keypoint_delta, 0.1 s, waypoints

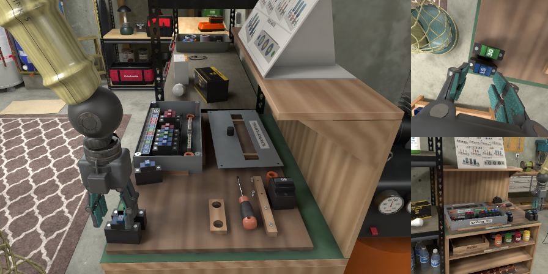R -182 447 452, 0 100 0, 100 0 -6, 52. Camera 558, 0 50 86, 100 -1 0

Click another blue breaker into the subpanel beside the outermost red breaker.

R504522499499499501499500501
